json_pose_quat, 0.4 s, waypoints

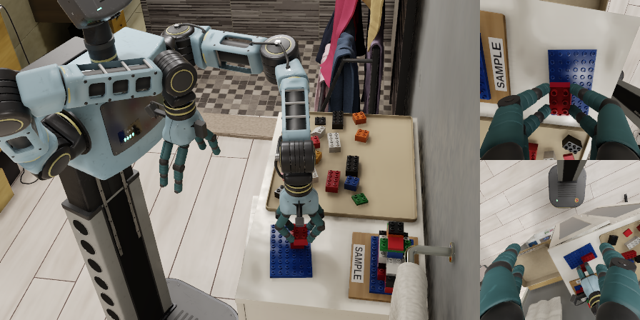R 338 -86 285, 0 0 -100, 0 100 0, 112, tips 19 -66 131, 19 66 131, -19 66 131, -19 -66 131. L 527 30 73, 1 0 -100, -87 -50 -1, 24, tips 19 20 130, 19 -21 130, -19 -20 130, -19 20 130. Base. Camera 984 -759 1062, -47 61 -64, 83 55 -8
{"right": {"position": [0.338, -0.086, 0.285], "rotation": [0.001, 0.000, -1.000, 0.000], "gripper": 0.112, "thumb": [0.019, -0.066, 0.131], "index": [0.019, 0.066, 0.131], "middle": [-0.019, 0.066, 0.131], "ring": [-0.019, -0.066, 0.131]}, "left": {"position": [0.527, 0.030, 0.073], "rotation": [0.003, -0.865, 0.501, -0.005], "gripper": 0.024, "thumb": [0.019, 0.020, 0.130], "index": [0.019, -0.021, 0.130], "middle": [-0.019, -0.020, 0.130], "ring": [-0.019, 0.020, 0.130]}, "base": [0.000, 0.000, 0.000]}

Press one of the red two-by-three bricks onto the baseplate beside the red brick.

{"left": {"position": [0.529, 0.006, 0.057], "rotation": [0.002, -0.865, 0.501, -0.010], "gripper": 0.010, "thumb": [0.019, -0.009, 0.115], "index": [0.019, 0.025, 0.098], "middle": [-0.019, 0.025, 0.098], "ring": [-0.019, -0.024, 0.101]}}
